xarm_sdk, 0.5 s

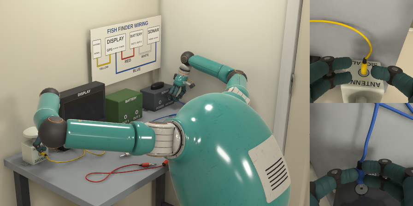R 580 -530 40, 22 9 -97, -2 100 9, 5, tips 0 -13 130, 12 8 131, -12 9 132. L 574 295 75, 25 -9 -97, 1 100 -9, 25, tips 0 21 130, 12 -21 131, -12 -20 130. Base. Camera -749 1293 869, 59 -73 -35, -78 -63 1
right.set_servo_cartesian([580.0, -529.9, 40.2, 174.6, 12.8, -180.0])
right.set_gripper_position(31)
right.move_thumb(0.0, -12.8, 130.0)
right.move_index(11.5, 8.3, 131.3)
right.move_middle(-11.5, 9.4, 131.7)
left.set_servo_cartesian([573.5, 295.3, 75.4, -174.9, 14.3, -179.4])
left.set_gripper_position(166)
left.move_thumb(0.0, 21.4, 129.6)
left.move_index(11.5, -20.6, 130.8)
left.move_middle(-11.5, -20.1, 130.4)
base.move(0.0, 0.0, 0.0)

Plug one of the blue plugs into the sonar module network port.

right.set_servo_cartesian([591.7, -529.4, 41.0, 174.7, 12.9, -180.0])
right.set_gripper_position(0)
right.move_thumb(0.0, 2.2, 119.8)
right.move_index(11.5, -4.7, 123.1)
right.move_middle(-11.5, -4.5, 123.5)
left.set_servo_cartesian([573.6, 295.3, 75.3, -174.9, 14.3, -179.4])
left.set_gripper_position(165)
left.move_thumb(0.0, 21.5, 129.7)
left.move_index(11.5, -21.0, 130.1)
left.move_middle(-11.5, -20.9, 130.6)
